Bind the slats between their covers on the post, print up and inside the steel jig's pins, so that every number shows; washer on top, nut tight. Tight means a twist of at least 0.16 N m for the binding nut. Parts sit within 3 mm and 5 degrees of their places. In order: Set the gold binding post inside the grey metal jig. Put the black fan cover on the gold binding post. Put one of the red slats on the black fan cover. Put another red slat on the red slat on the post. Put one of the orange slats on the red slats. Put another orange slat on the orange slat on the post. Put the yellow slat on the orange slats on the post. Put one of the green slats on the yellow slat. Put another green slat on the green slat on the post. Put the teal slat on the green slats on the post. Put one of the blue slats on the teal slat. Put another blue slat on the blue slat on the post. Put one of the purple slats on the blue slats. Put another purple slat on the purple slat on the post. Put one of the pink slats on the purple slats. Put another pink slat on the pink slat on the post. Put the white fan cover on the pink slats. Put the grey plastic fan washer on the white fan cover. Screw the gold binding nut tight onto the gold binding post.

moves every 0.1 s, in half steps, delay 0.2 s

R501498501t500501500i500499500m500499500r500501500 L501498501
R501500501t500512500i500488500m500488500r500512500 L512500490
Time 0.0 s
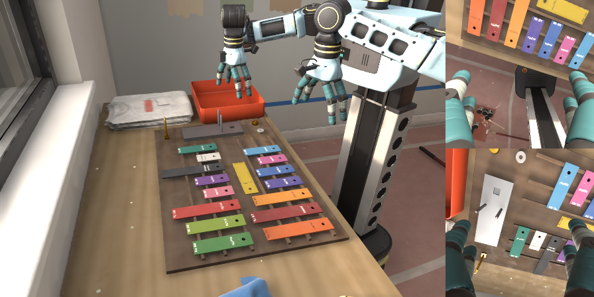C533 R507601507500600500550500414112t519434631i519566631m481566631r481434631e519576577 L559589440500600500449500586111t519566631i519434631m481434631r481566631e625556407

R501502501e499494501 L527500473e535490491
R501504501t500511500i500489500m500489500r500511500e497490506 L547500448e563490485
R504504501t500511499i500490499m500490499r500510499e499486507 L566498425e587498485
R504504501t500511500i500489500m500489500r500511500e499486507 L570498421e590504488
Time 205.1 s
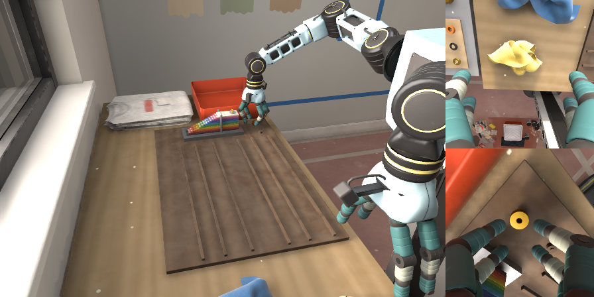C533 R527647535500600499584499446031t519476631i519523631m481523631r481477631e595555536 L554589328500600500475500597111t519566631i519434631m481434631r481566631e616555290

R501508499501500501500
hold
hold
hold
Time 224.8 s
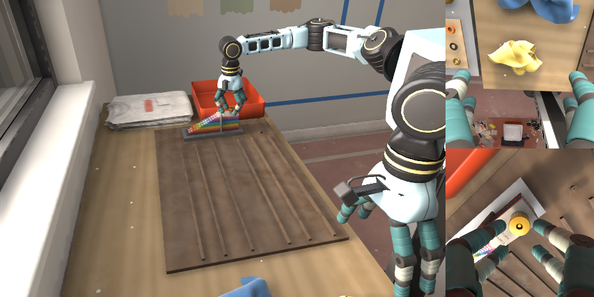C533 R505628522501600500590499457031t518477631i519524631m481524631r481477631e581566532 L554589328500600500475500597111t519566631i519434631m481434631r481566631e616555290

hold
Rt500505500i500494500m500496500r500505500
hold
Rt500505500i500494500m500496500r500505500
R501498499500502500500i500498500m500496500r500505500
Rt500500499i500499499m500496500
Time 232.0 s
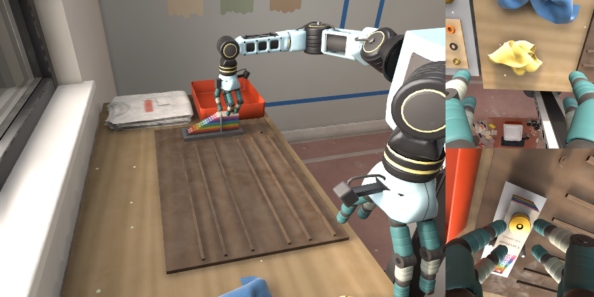C533 R503629523500600500565500424031t518477631i519524631m481523631r481476631e579569532 L554589328500600500475500597111t519566631i519434631m481434631r481566631e616555290

hold
hold
hold
hold
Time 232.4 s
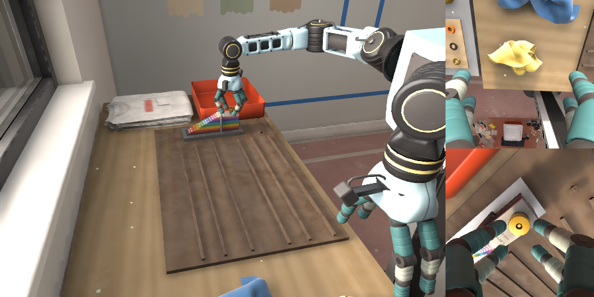C533 R505629522500600500591499458031t518477631i519524631m481523631r481476631e581568532 L554589328500600500475500597111t519566631i519434631m481434631r481566631e616555290

hold
Rt501504501i500495500m500495500r500506500
R501498501
Rt500505500i500495500m500495500r500506500
Rt500505500i500495500m500495500r500505500
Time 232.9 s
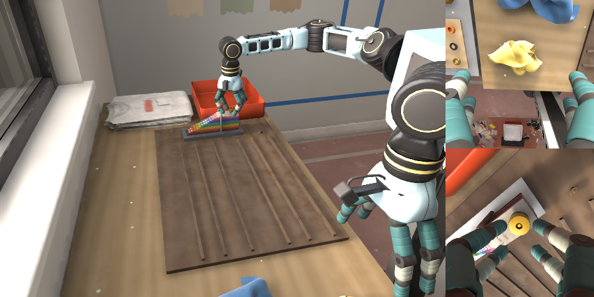C533 R505629522501600500591499458027t518479631i519522631m481521631r481479631e581567532 L554589328500600500475500597111t519566631i519434631m481434631r481566631e616555290

R503498500500502500500t500503499i500496499m500497499r500504499
R501498499500506500500t500505498i500491497m500493497r500507497
R500498500500520500500t500508496i500486494m500490495r500511495
R497498503501540501500m500491496
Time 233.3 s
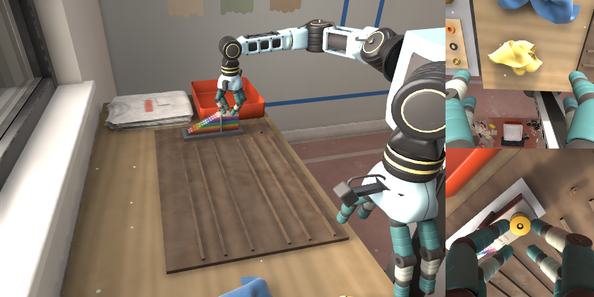C533 R505629522501600500591499458022t519482631i519520632m481516631r481484631e581568532 L554589328500600500475500597111t519566631i519434631m481434631r481566631e616555290

R493498507501576501500t500509497i500486495m500493498r500507497
R489498512501610501500
R491498516500632500500
R492498520500642500500
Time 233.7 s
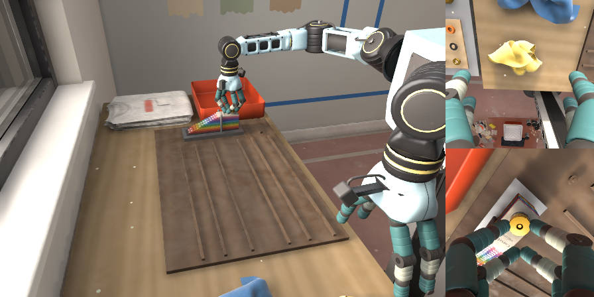C533 R504629522500600500576500435020t519482630i519518631m481507627r481493627e580568532 L554589328500600500475500597111t519566631i519434631m481434631r481566631e616555290

R497498521500646500500e494500497
R501498523500646500500
R507498522500646500500
R511498521500646500500
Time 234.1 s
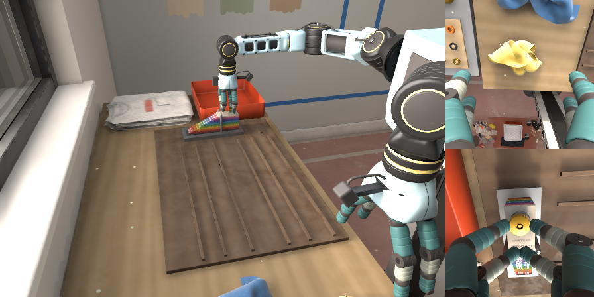C533 R502629526500600500507500400020t519482631i519518631m481507627r481493627e579570531 L554589328500600500475500597111t519566631i519434631m481434631r481566631e616555290

R516498518500646500500
R519498515500646500500
R522498512500646500500
R524496509500648500500
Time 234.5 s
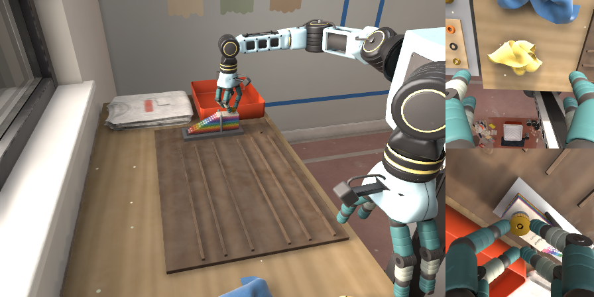C533 R504629529500600500431499427020t519482631i519518631m481507627r481493627e580568532 L554589328500600500475500597111t519566631i519434631m481434631r481566631e616555289

R527496503500648500500
R525498499500646500500
R525498493499646499500
R524498489499646499500
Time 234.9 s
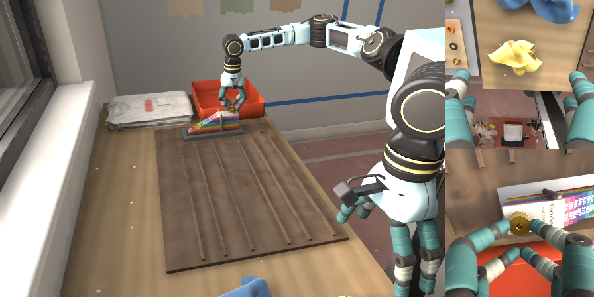C533 R507629530499600500400499502020t519482631i519518631m481507627r481493627e583563534 L554589328500600500475500597111t519566631i519434631m481434631r481566631e616555290

R522498485499646499500
R518496481500646500500
R513498480500646500500
R510498477500646500500
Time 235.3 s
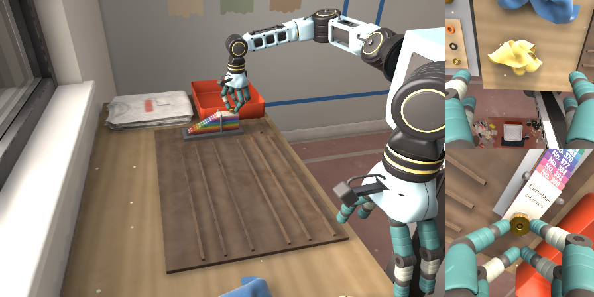C533 R511629529500600500433500574020t519482631i519518631m481507627r481493627e586559534 L554589328500600500475500597111t519566631i519434631m481434631r481566631e616555290

R505498477500648500500
R500498476500648500500
R493498478500648500500
R491498481500642500500
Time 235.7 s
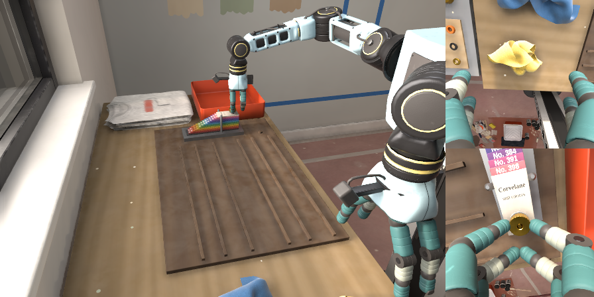C533 R512629525500600500510499600020t519482631i519518631m481507627r481493627e586558535 L554589328500600500475500597111t519566631i519434631m481434631r481566631e616555290

R491498483500622500500
R491496489500596500500
R495498493500560500500
hold
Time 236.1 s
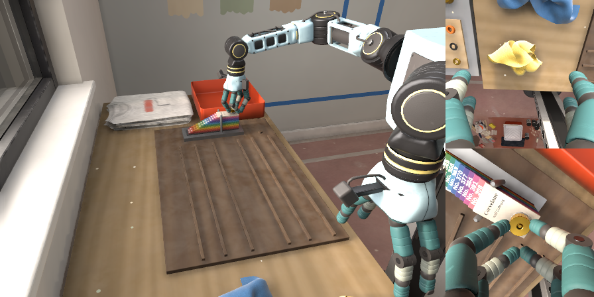C533 R510629522501600500576499565020t519482631i519518631m481507627r481493627e585561534 L554589328500600500475500597111t519566631i519434631m481434631r481566631e616555290

hold
hold
hold
hold
